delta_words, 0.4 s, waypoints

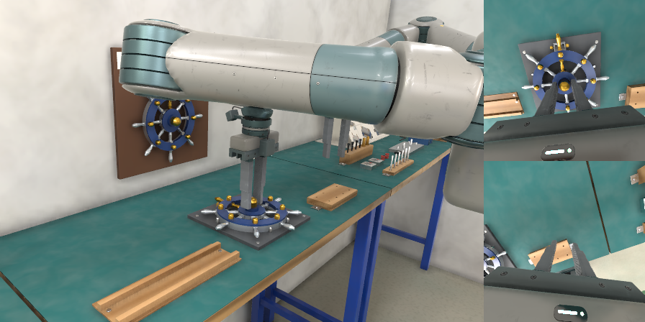R 287 295 1089, 0 100 0, 95 0 33, 40. L 40 355 845, 0 100 0, 64 0 77, 35. Base. Camera 1186, 1 29 96, 100 -4 0

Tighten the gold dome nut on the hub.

R right 0 tipaway 0 L down 1 ccw 48 B500500500
